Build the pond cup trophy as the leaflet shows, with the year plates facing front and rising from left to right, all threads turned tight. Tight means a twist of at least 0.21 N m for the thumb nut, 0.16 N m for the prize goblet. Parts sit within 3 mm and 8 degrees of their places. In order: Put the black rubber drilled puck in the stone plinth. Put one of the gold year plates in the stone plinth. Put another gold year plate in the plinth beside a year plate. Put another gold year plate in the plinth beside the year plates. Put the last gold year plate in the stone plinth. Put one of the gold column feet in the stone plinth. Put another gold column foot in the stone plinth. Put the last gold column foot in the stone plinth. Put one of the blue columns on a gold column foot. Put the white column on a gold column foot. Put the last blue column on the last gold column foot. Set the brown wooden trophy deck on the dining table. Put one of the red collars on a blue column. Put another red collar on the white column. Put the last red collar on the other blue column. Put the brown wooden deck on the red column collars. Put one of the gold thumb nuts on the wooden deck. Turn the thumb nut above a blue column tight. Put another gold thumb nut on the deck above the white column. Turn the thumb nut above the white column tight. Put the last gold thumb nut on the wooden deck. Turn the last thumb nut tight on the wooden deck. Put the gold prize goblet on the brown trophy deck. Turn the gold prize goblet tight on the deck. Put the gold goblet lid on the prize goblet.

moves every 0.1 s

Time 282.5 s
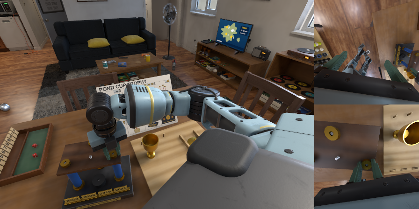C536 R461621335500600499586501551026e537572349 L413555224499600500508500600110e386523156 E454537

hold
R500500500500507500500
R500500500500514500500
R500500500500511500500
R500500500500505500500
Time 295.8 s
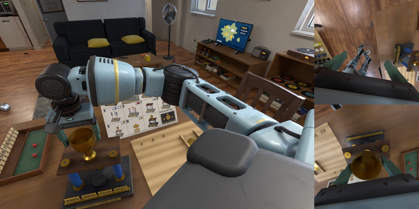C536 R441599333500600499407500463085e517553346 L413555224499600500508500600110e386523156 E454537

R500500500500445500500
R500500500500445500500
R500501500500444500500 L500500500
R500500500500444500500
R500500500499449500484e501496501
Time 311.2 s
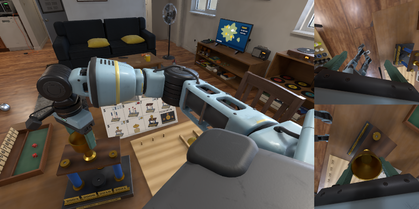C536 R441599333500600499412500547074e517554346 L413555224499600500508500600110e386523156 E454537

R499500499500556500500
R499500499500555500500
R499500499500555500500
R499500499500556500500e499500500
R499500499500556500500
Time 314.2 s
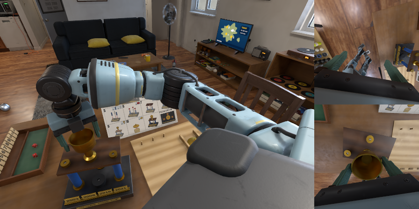C536 R441600333500600500573500568086e516556346 L413555224499600500508500600110e386523156 E454537

R500500500500443500500
R500500500500444500500e501496501
R500500500500444500500
R500500500500443500500
R500500500500443500500
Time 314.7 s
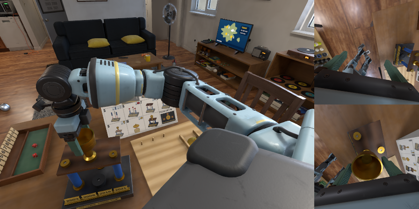C536 R441600333500600500476500597086e517555346 L413555224499600500508500600110e386523156 E454537

R500500500500444500500e500496500
R500500500500444500500
R500500500500443500500
R500501500500443500500
R500500500500443500500e500496501
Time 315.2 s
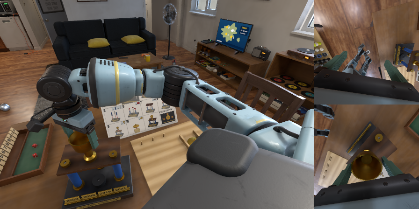C536 R441600333500600499404500527086e517554347 L413555224499600500508500600110e386523156 E454537

R500500500500444500500
R500500500500444500500
R500499500500443500500
R500500500500443500500e500497500
R500500500500443500500
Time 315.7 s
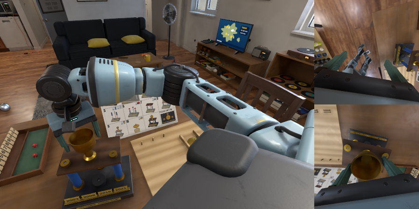C536 R441600333500600499429500430086e517553347 L413555224499600500508500600110e386523156 E454537

R500500500500447500484
R500500500500467500500
hold
hold
hold
R500500499499500500494
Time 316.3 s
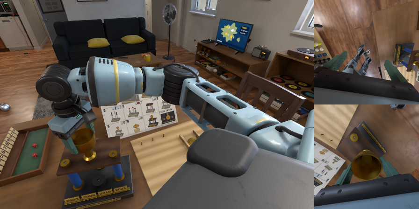C536 R441600333500600500472500404075e517552346 L413555224499600500508500600110e386523156 E454537

hold
hold
R499500499499522501500
R499500500499545501500e501499500
R499500500499554501500
R499500500500555500500
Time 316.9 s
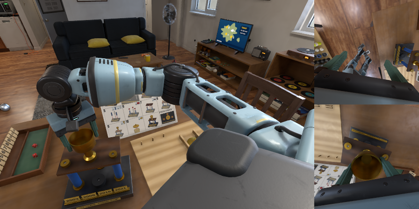C536 R441600333500600499421500439075e517553347 L413555225499600500508500600110e386523156 E454537

R499500500500555500500
R499500500500554500500e500501501
R500500500500554500500
R500500500500555500500
R499500500500555500500
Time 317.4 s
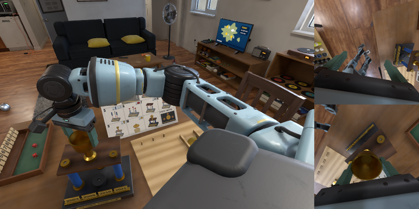C536 R441599333500600499406500535075e517553346 L413555224499600500508500600110e386523156 E454537

R499500500500555500500e500499499
R499500500500555500500
R499500500501554500500
R499500500501554500500
R499500500500555500500e499501500
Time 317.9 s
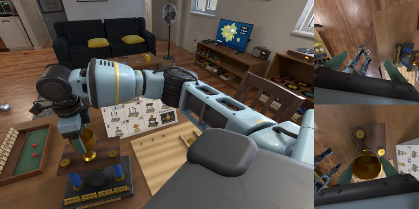C536 R441600333500600500481500598075e516555346 L413555224499600500508500600110e386523156 E454537

R499500500500555500500
R499500500501552500500
R499500500501541500500
R499500500500530500500
R499500500500524500500
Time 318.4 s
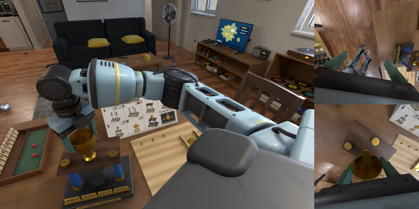C536 R441600333500600499555501584075e516556346 L413555224499600500508500600110e386523156 E454537

R499500500501523500500e499498500
R499500500501523500500
R500500500500522500500
R500500500500492500500
hold
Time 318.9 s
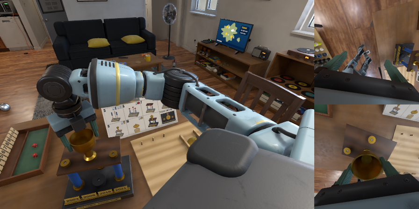C536 R441600333500600500567500574075e517556346 L413555224499600500508500600110e386523156 E454537

hold
hold
hold
R499500500500507500500
R499500499500514500500
R499500499500511500500
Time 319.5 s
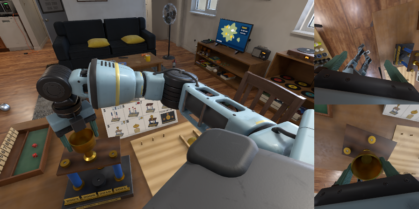C536 R441600333500600500573500568075e516556346 L413555224499600500508500600110e386523156 E454537

R499500499500505500500
hold
hold
R499500500500504500500
R499500500500506500500
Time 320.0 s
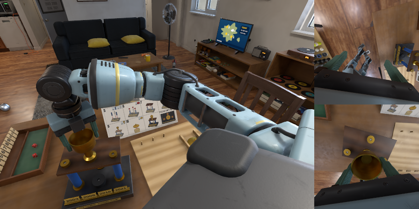C536 R441600333500600500577500564075e516556346 L413555224499600500508500600110e386523156 E454537

R499500499500505500500
hold
hold
hold
R499500499500501500511
hold
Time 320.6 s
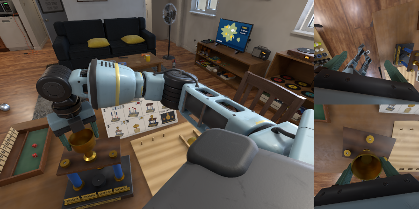C536 R441600333500600500579500561077e516557346 L413555224499600500508500600110e386523156 E454537

hold
hold
R500494501
R500484501
R507473503e505483503
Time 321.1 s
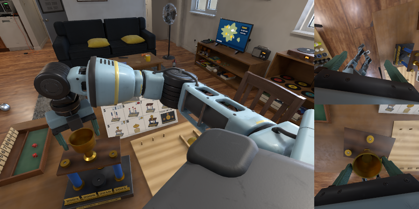C536 R441597333500600500579500561086e516555346 L413555224499600500508500600110e386523156 E454537

R519466509e518472509
R535471516500501500460e534476513
R550486523499502500460e548492515
R558499527499502500460e558502514
R559511527499502499473e560507510
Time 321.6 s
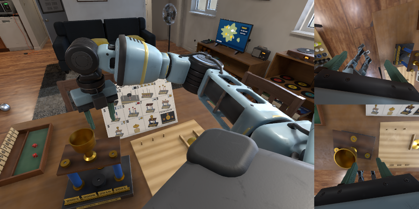C536 R461586342499600499581501559048e536548352 L413555224499600500508500600110e386523156 E454537

R557518525500503499500
R554526524
R552533523500502500500
R551536523500502500500
R550537523500502500500
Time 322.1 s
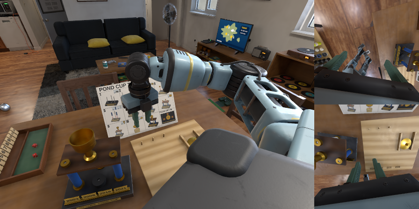C536 R490601355499600499583501555035e567554352 L413555224499600500508500600110e386523156 E454537

R549538522500502499500
R548538522500503499500
R548538522500503500500
R549537522500502500500
R549537522500502500500
